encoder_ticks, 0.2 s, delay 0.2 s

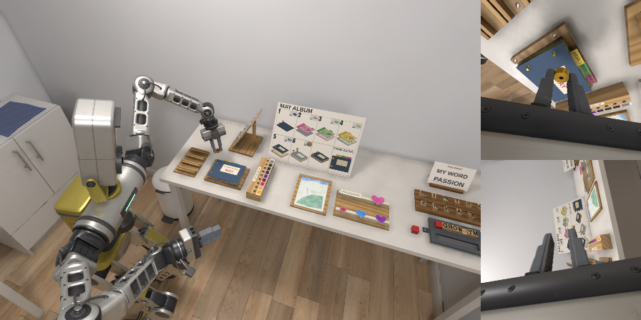R joints 129 43 -138 142 -21 -51 -147, 432 -40 231, 76 65 -7, 3 -13 -99, 23. L joints 19 129 -45 111 -42 53 107, 300 477 115, 21 -20 -96, 81 58 6, 21. Torso joints 317. Base. Camera 616 -530 1079, -14 70 -70, 98 18 -2
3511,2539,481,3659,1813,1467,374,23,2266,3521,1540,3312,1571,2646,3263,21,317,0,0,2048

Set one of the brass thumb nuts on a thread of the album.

3511,2538,481,3659,1813,1467,373,23,2262,3533,1484,3366,1612,2543,3379,0,317,0,0,2048
